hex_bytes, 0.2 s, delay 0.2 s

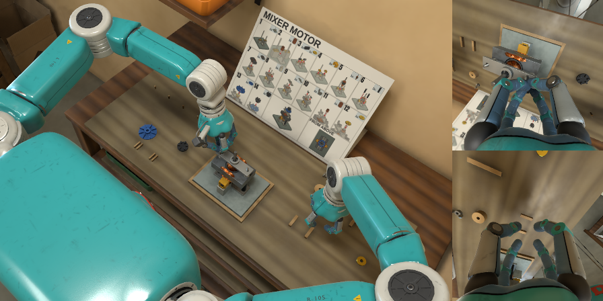R 281 913 406, 0 100 0, -89 0 -46, 32, tips 0 -22 124, 22 0 123, 0 23 123, -23 0 123. L 37 878 579, 20 97 -17, -92 12 -37, 4, tips 0 8 120, 2 0 117, 0 -9 121, -11 0 123. Base. Camera 1034, 5 84 54, 100 -6 0

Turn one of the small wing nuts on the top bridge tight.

8028047FE800800800BE98008008008008008008008008008008008008088027F280A80B2DFCD78008008008008008008008008007EF800805800800800
